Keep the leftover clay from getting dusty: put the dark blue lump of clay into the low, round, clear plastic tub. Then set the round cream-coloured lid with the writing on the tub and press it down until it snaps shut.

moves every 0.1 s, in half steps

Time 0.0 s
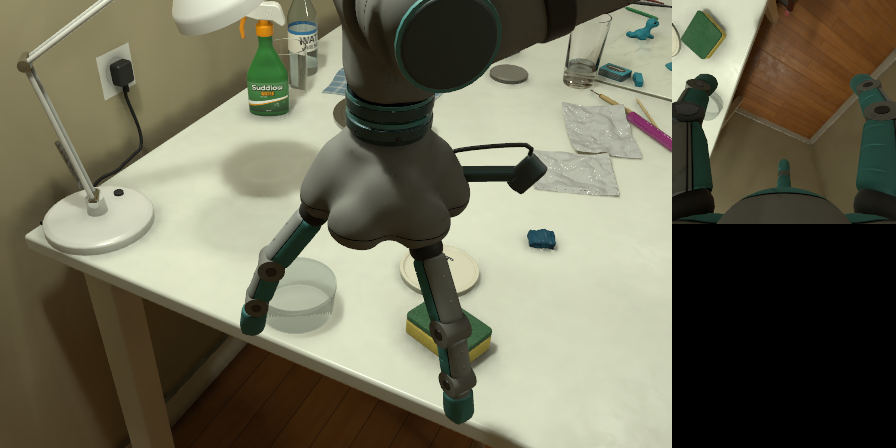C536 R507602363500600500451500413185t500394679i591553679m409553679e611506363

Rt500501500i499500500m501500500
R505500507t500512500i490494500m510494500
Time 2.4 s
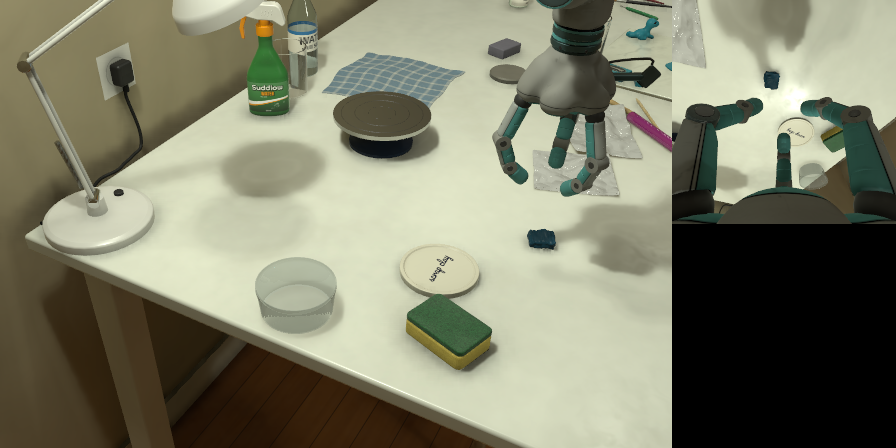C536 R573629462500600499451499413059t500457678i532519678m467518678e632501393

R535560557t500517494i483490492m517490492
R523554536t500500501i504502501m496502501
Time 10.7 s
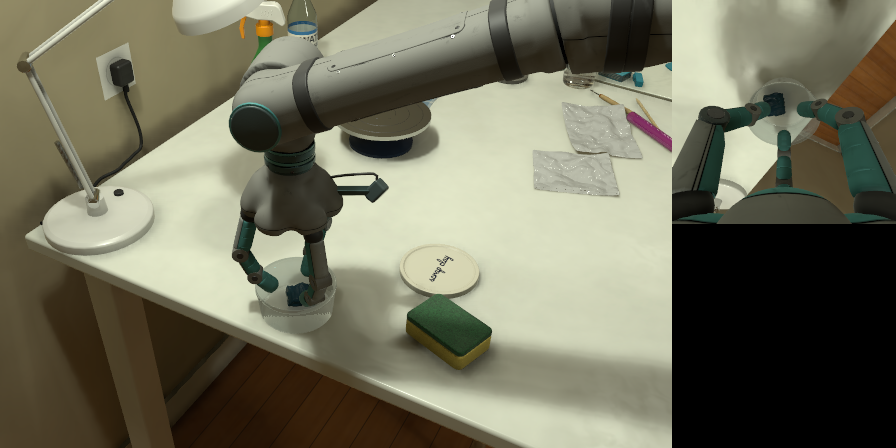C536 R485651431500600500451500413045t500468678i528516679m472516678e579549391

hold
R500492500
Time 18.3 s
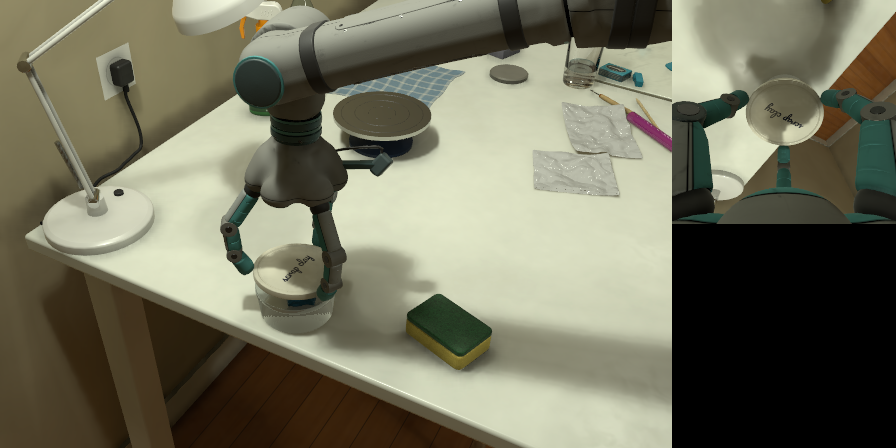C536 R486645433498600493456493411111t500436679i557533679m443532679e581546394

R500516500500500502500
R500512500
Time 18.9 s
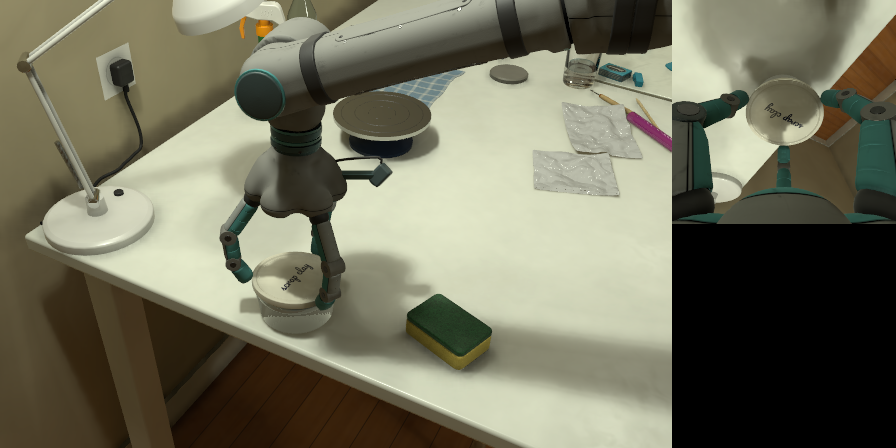C536 R485647432497600493456492411111t500436679i557533679m443532679e580546393

R499502494504500497500
R497502496504500497500
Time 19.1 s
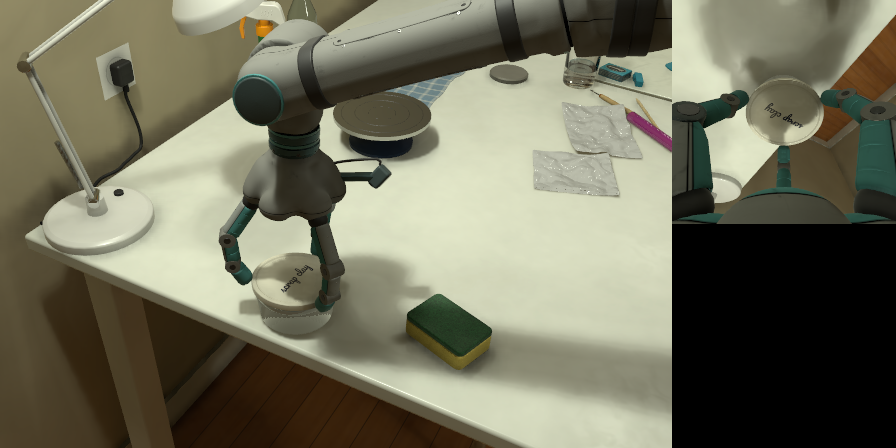C536 R485648431498600495456494411111t500436679i557533679m443532679e580547393

R497504496506500499500
R500504498506500499500
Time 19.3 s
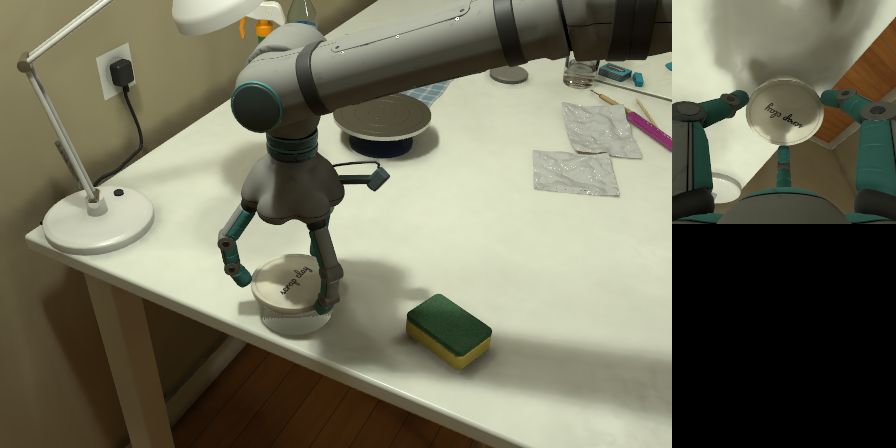C536 R485648431498600497456496410111t500436679i557533679m443532679e580547392

R500506498506500499500
R500508500504500497500
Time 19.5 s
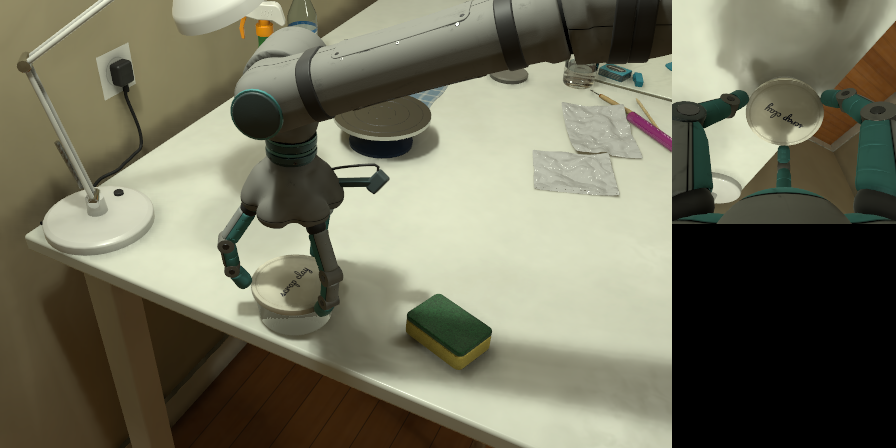C536 R485649431499600499456498410111t500436679i557533679m443532679e580547391

hold
R500502500502500500500
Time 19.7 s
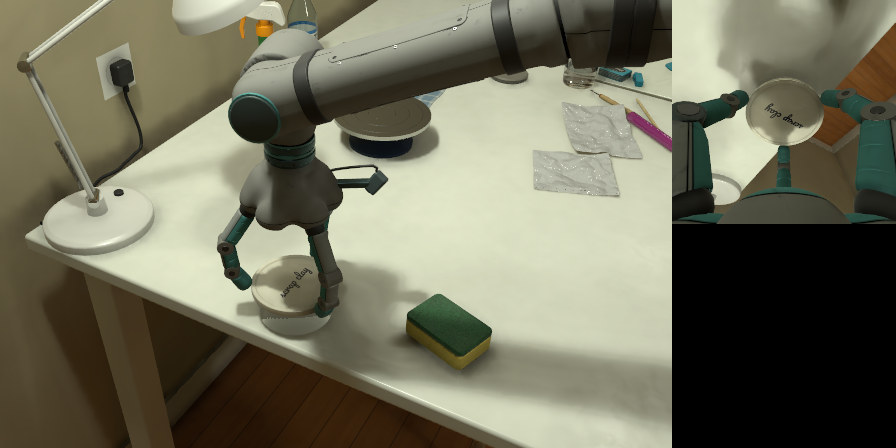C536 R485649431500600499456499410111t500436679i557533679m443532679e579548391

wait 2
Rt500502500i497497500m503499500
Rt500501500i499499500m501500500
Rt500499500i501501500m499501500
Rt500497500i503502500m497502500
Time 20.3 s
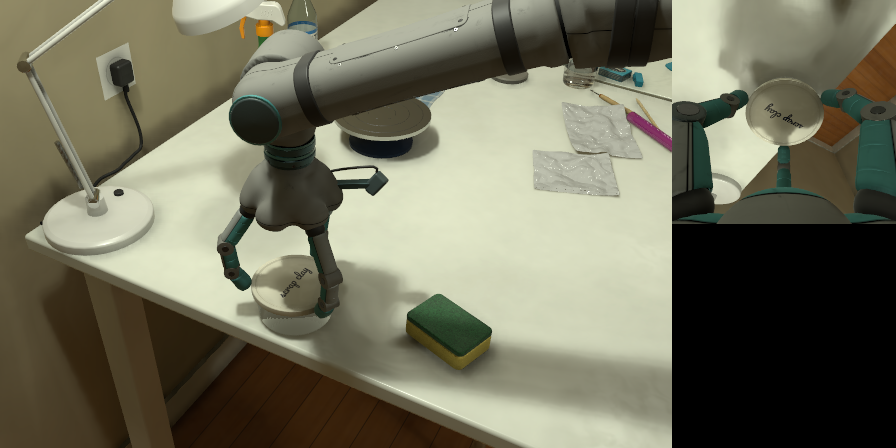C536 R485649431500600500456500410112t500435679i558534679m443533679e579548391

Rt500496500i503502500
Rt500497500
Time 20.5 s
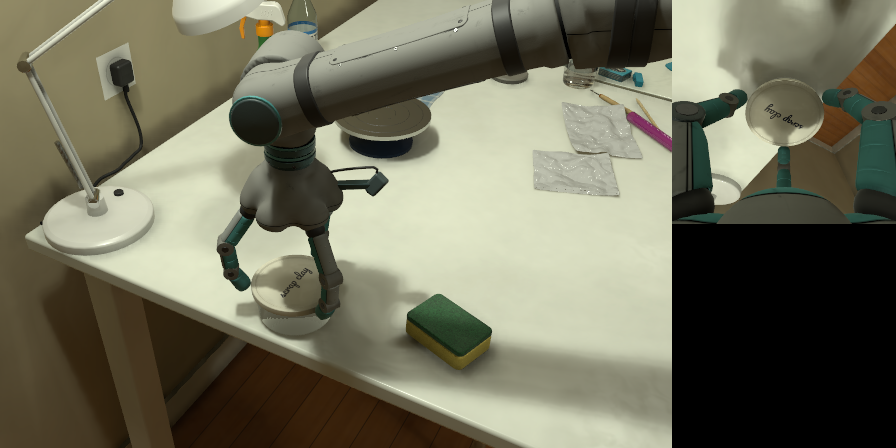C536 R485650431500600500456500410117t500433679i560535679m441534679e579548391

R500496500t500498500i501500500
R500490500
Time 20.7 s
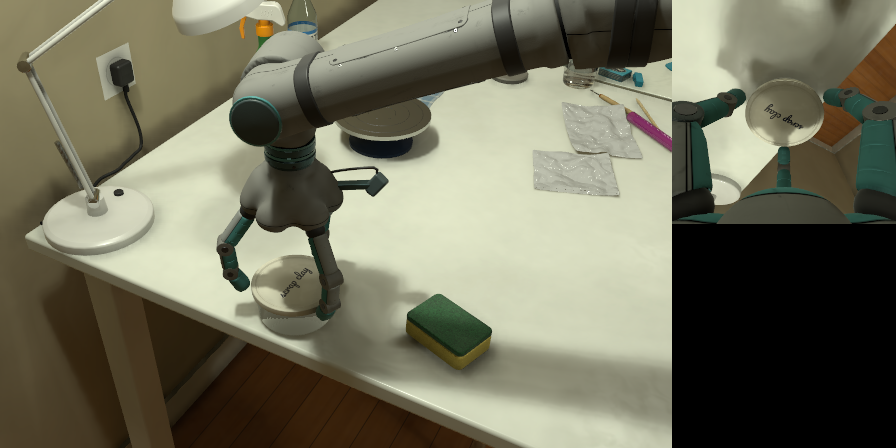C536 R485649431500600500456500410119t500431679i560535679m440534679e579547391

R500484500
R500482498i499500500
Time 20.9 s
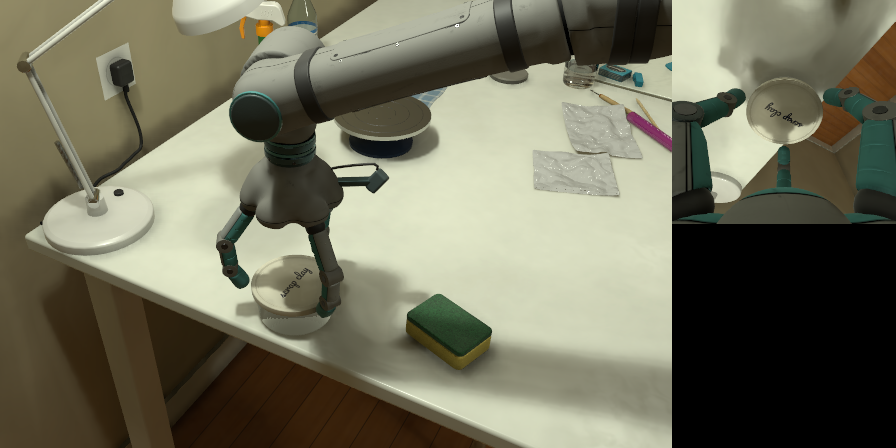C536 R485648431499600500456500410119t500431679i561535679m440534679e580547391

R500484498
hold
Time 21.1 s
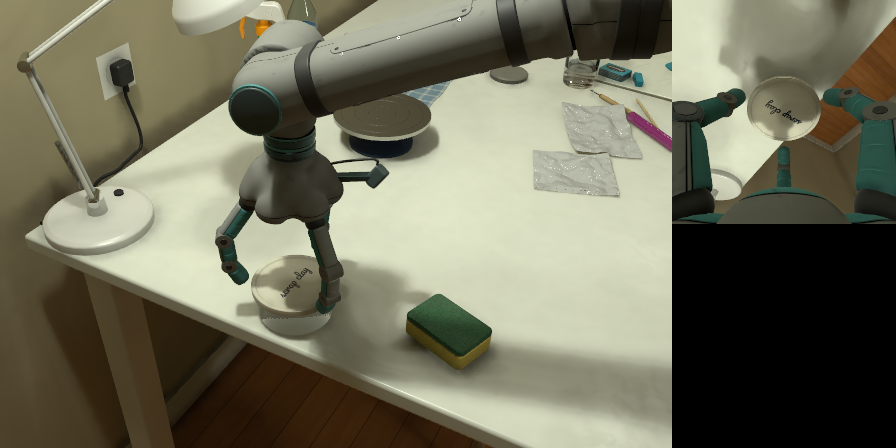C536 R485646431499600500456499410119t500431679i560535679m440534679e580546391

R500496500
hold
hold
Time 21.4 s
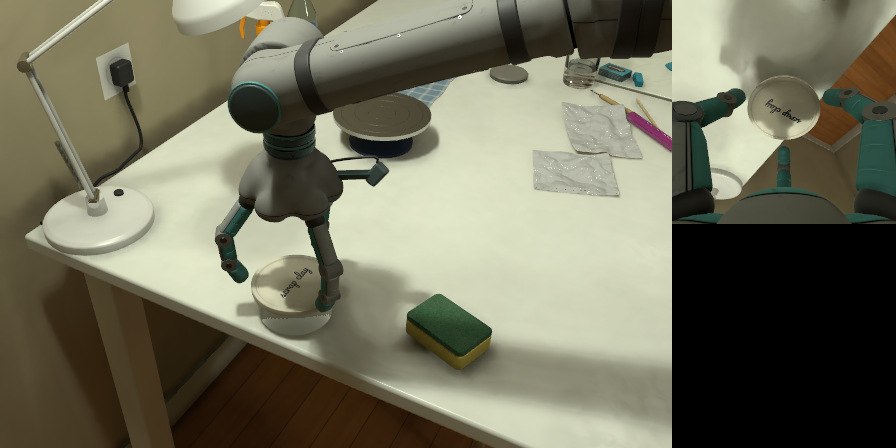C536 R485646431499600500456500410119t500431679i560535679m440534679e580546391

Rt500506500i495497500m505497500
Rt500512500i490494500m510494500
Ri490494500m510494500
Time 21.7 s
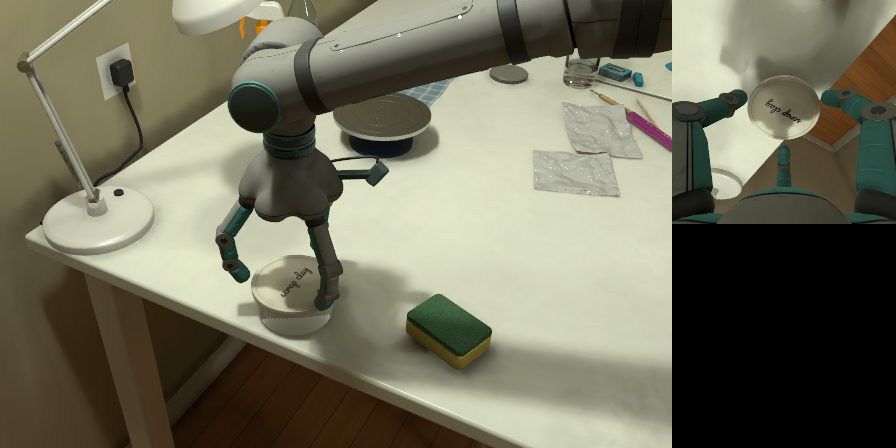C536 R485646431499600500456500410109t500436679i556533679m444532679e580546391

Rt500512500i490494500m511494500
Rt500501500i499499500m501500500
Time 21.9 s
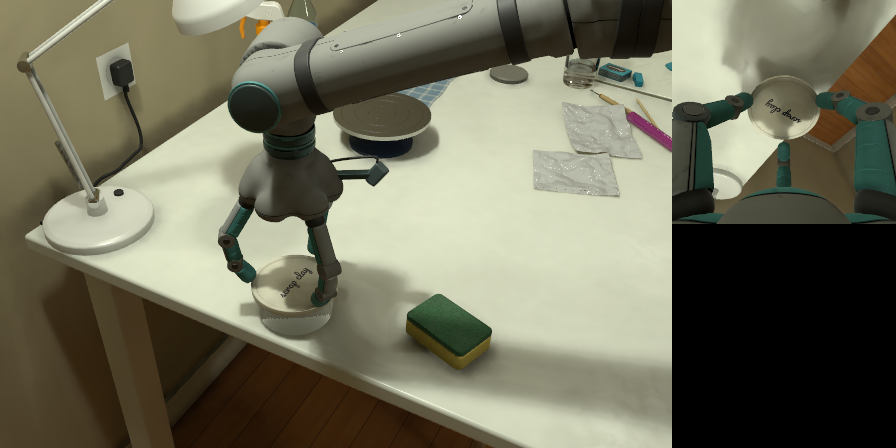C536 R485646431499600500456500410095t500443679i550529679m450528679e580546391

Rt500509498i490494498m510495498
Rt500505500i496497500m504498500
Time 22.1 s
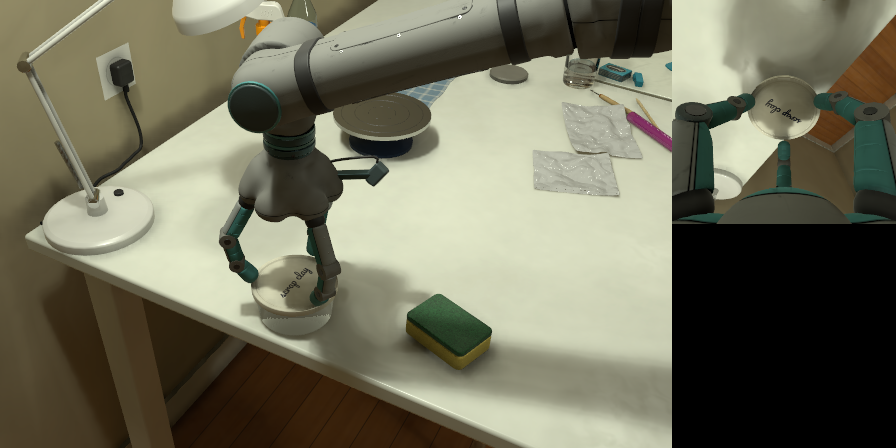C536 R485646431499600500456500410091t500445679i548528679m452528679e580546391

Rt500505500
Rt500504499i495497499m505497499
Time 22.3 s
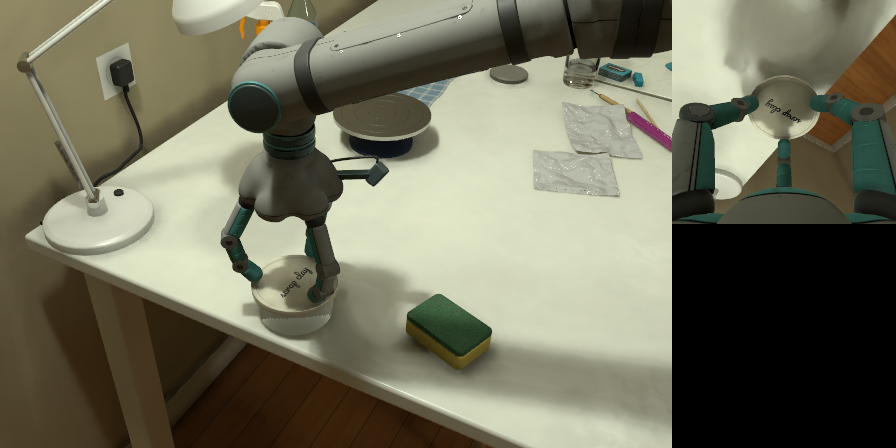C536 R485646431499600500456500410081t500450679i544525679m456525679e580546391

Rt500515496i481489495m519489495
Rt500499500i499500500m500499500
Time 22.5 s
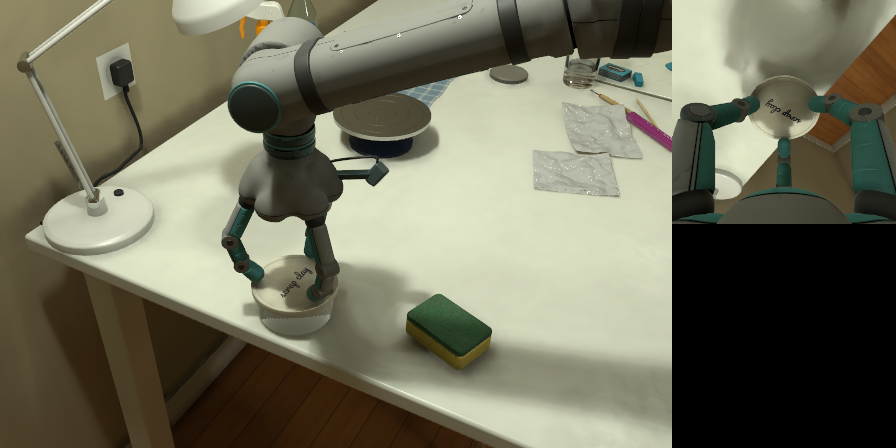C536 R485646431499600500456500410070t500454677i539522677m462522677e580546391

R500502500m495502502
R500506500t500491502i510506503m490506503
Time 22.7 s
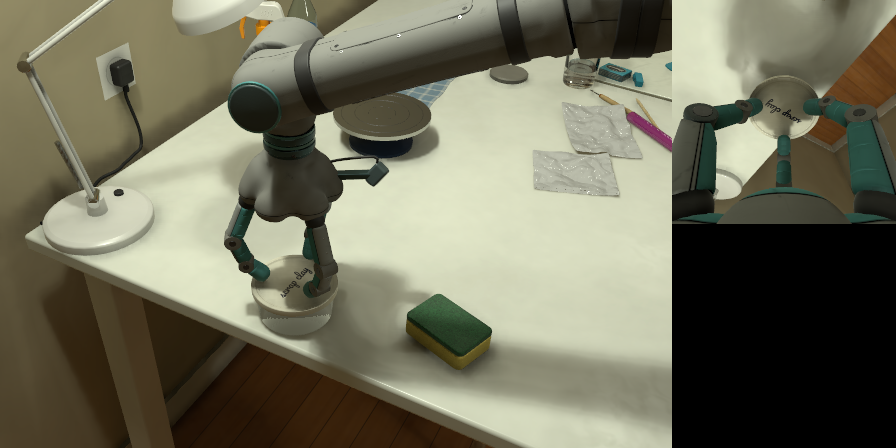C536 R485646431499600500456500410071t500453678i538522678m462522678e580546391

R500510500
R500510500
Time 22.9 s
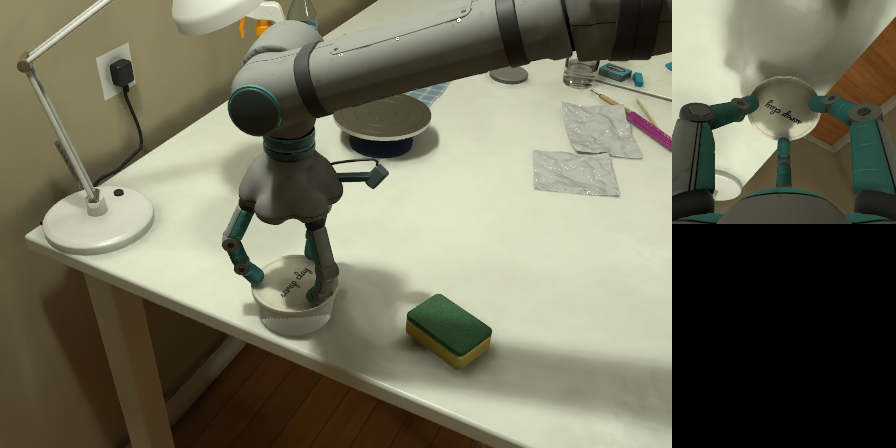C536 R485647431499600500456500410079t500450679i542525679m458524679e580546391

R500514500
R502522500
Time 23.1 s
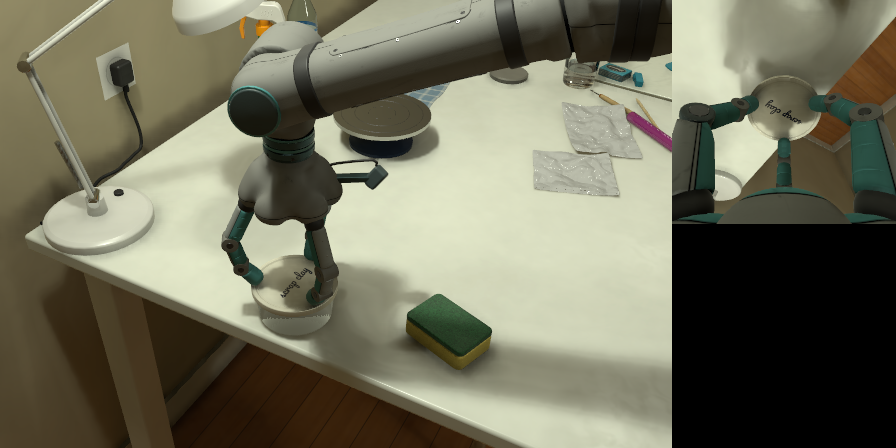C536 R484647431499600500456499410079t500450678i543524679m458524679e580547391

R502530500m498501500
R504534499502500498500
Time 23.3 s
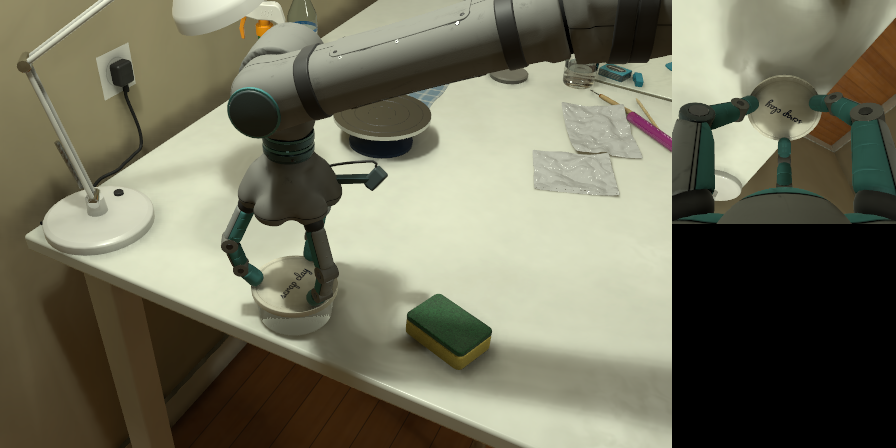C536 R484647431499600500456499410079t500450678i544524678m459525678e579547391

R504534499t500500501i499501501
R504534499m499499501
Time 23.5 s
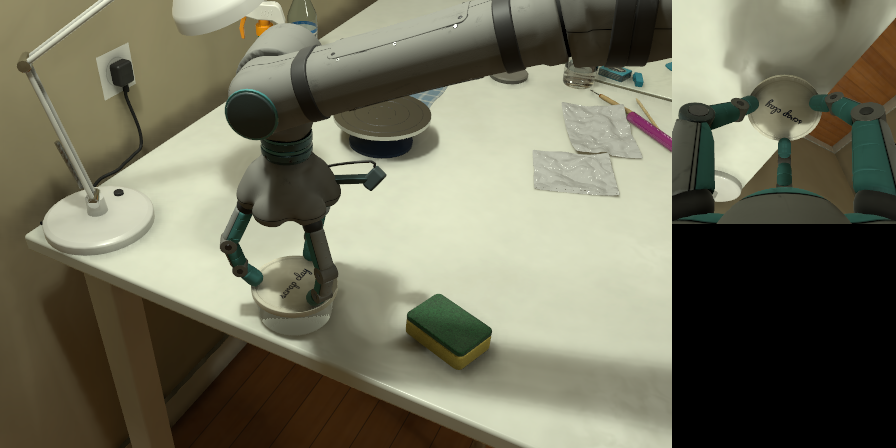C536 R484647431500600500456500410079t500450678i544524678m459525678e579548391

R504534499500500500500t500504500i494498500m505496500
Rt500508498i488495498m510493498
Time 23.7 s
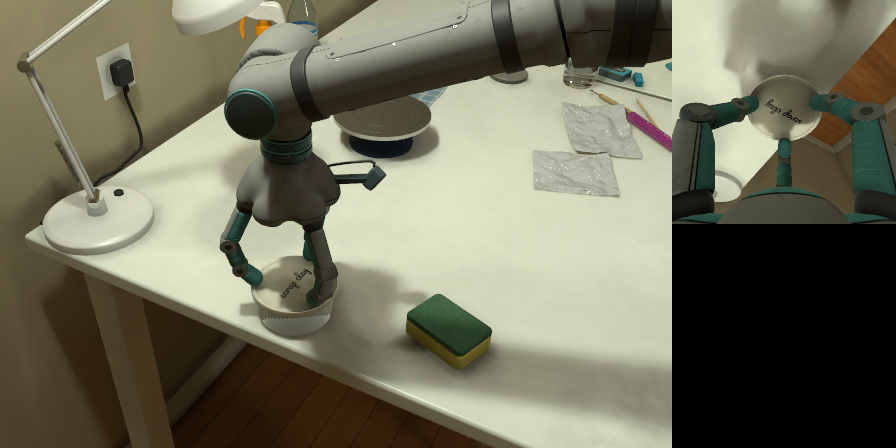C536 R484647431500600500456500410079t500450679i544524678m459525678e579548391

R506530499t500510498i487494497m511492497
R506512499t500500499i496499500m501499500
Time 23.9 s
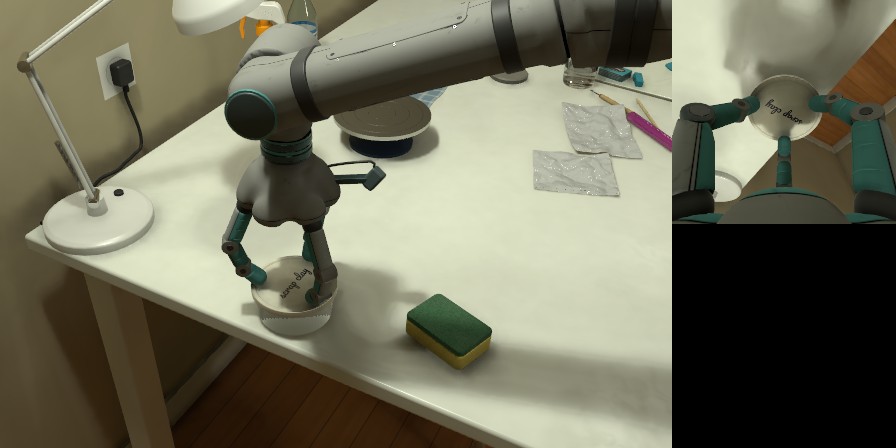C536 R484648431500600500456500410069t500453678i540523677m466520677e579548391

R504488497t500480502i516509503m479512503
R501452496t500468502i532518503m465520503
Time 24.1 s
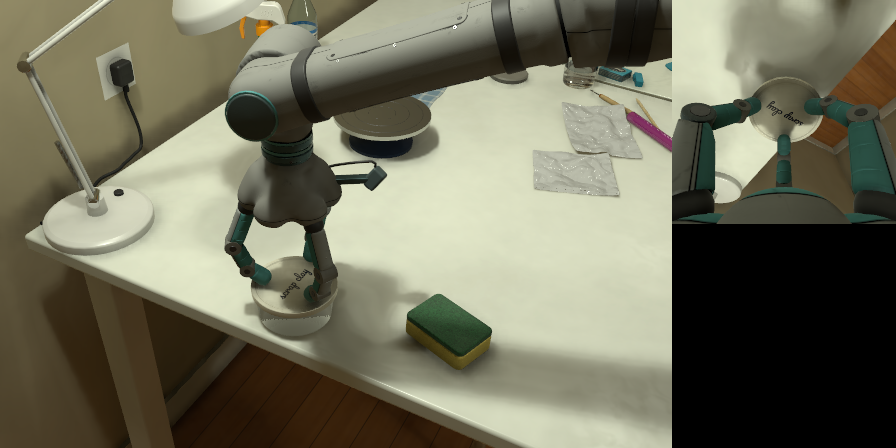C536 R485647431501600500456501410074t500450678i540523678m462522678e579547390

R500418500t500470501i529517501m468518501
R500402500m481511499
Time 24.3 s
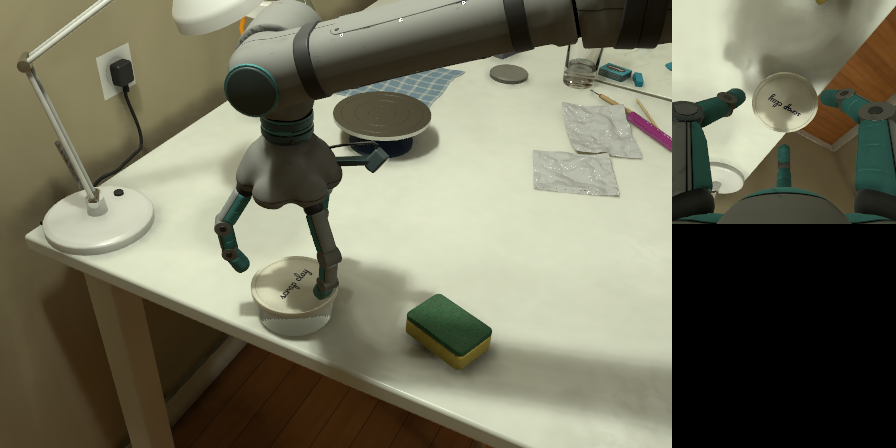C536 R485638431500600500456500410124t500426679i562536680m438535680e581543390

R500402500
R500412500
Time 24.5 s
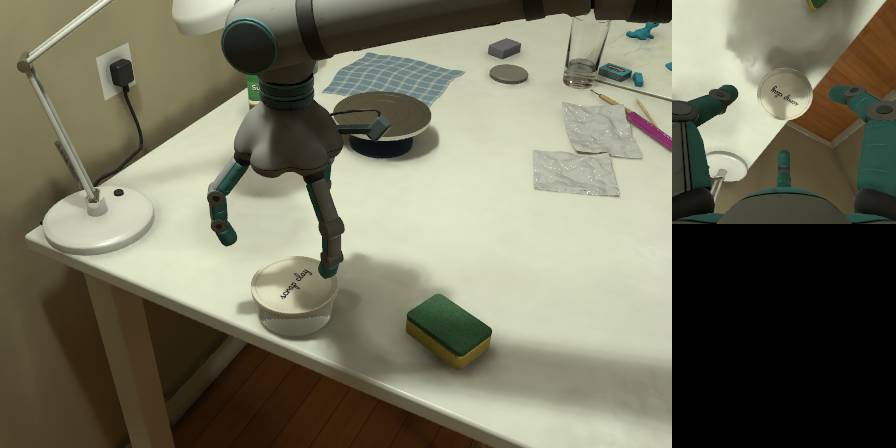C536 R485628431500600500456500410139t500421679i568539679m432539679e582539390

R500432500
R500458500
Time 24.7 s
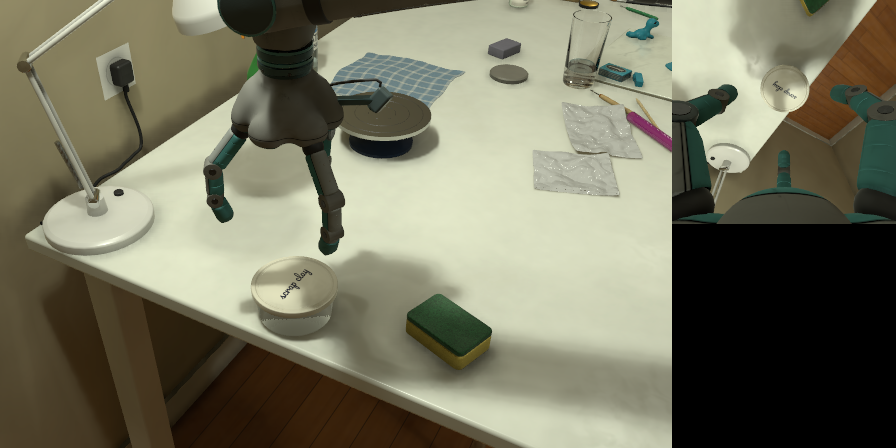C536 R485620431500600500456500410140t500420679i569540679m431540679e583537390

R500474500
hold
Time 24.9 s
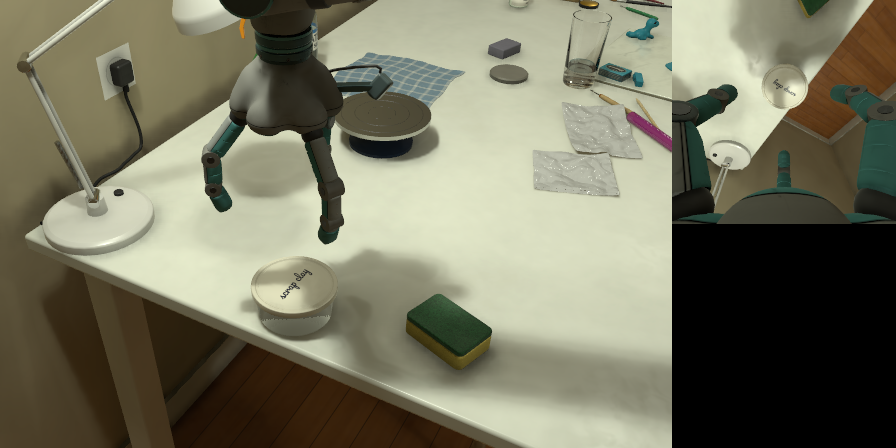C536 R485617431500600500456500410140t500420679i569540679m431540679e583537390

hold
hold
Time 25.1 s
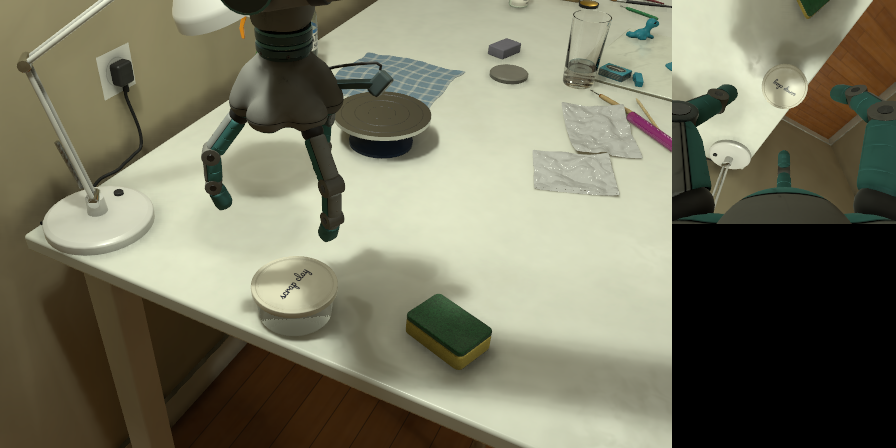C536 R485617431500600500456500410140t500420679i569540679m431540679e583537390

hold
hold
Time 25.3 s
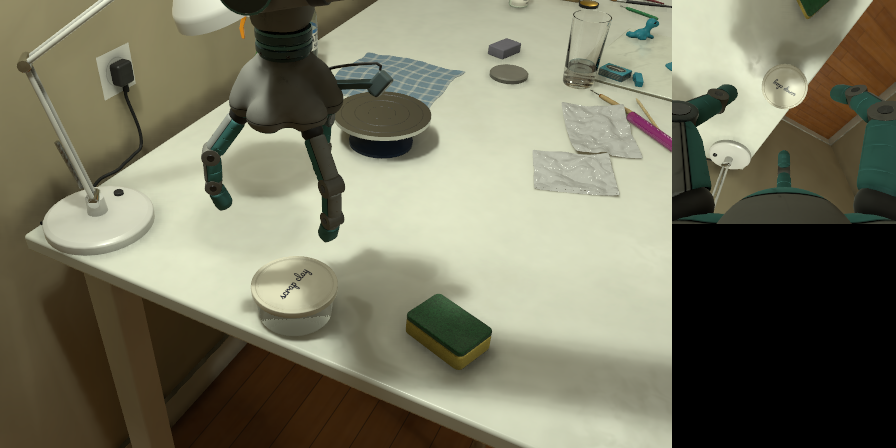C536 R485617431500600500456500410140t500420679i569540679m431540679e583537390

hold
hold
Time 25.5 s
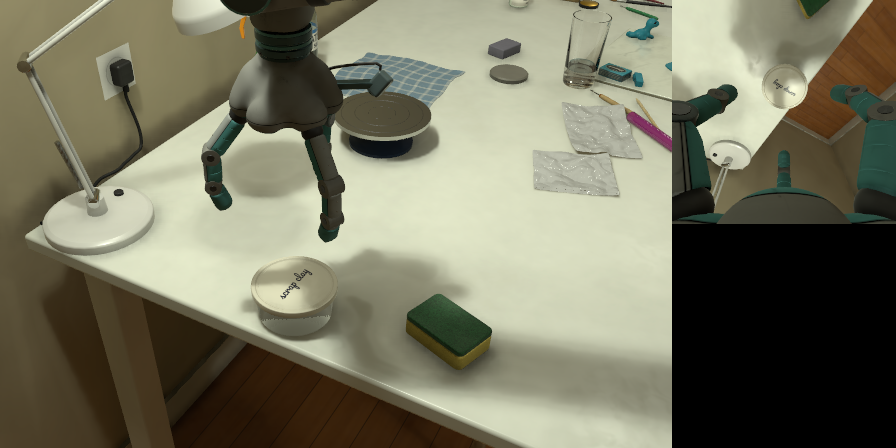C536 R485617431500600500456500410140t500420679i569540679m431540679e583537390

hold
hold
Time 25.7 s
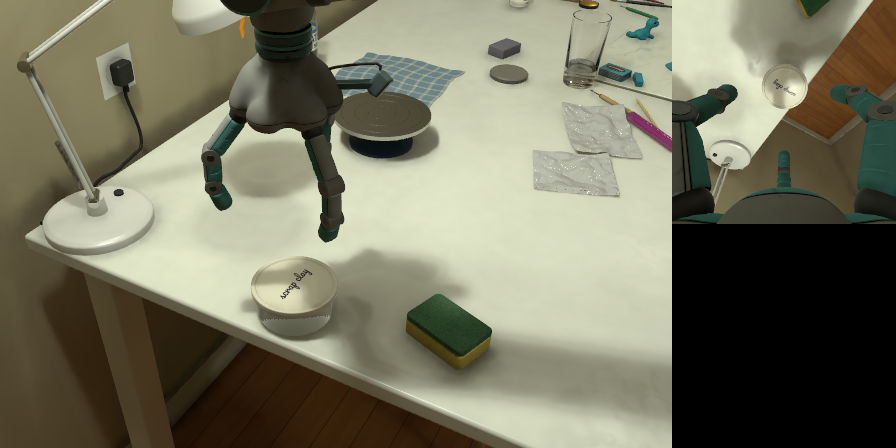C536 R485617431500600500456500410140t500420679i569540679m431540679e583537390

hold
hold
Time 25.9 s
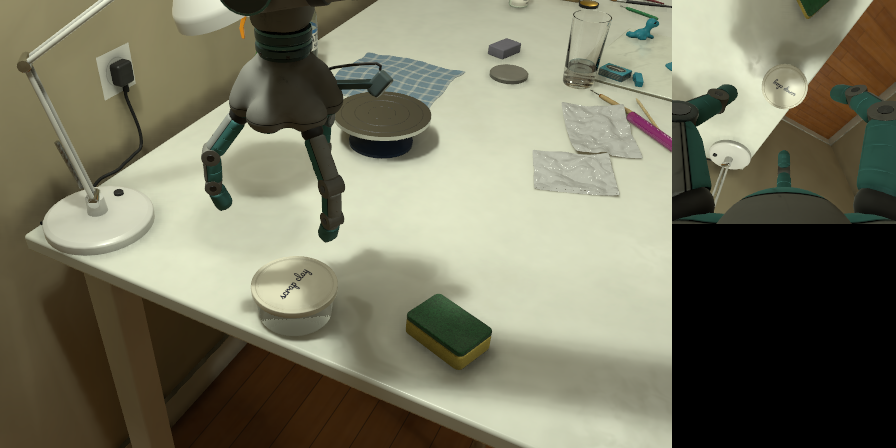C536 R485617431500600500456500410140t500420679i569540679m431540679e583537390

done
